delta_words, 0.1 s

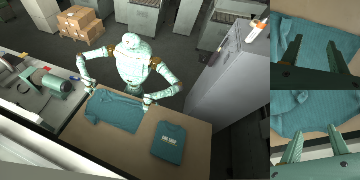R -421 1092 746, 0 100 0, -38 1 -92, 45. L 128 1090 554, 0 100 0, -37 0 -93, 45. Base. Camera 1283, 2 81 58, 100 -2 0

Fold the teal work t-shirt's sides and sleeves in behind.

R right 16 down 22 away 6 L right 0 B500500500
